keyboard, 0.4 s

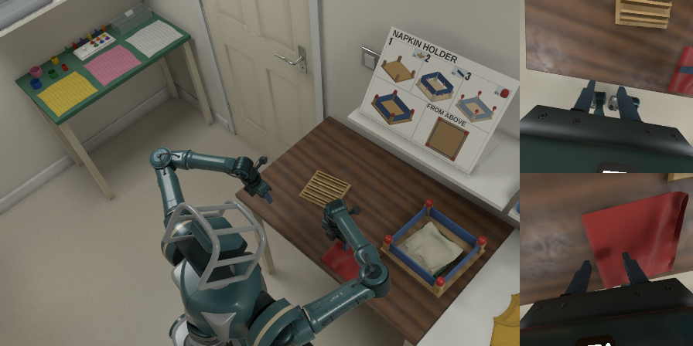R 70 1566 874, 3 100 -5, 69 -6 -72, 56. L -189 1467 1035, 24 97 5, 68 -13 -72, 40. Base. Camera 2369, -11 78 61, 99 14 0

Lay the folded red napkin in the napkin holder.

R> a2 f3
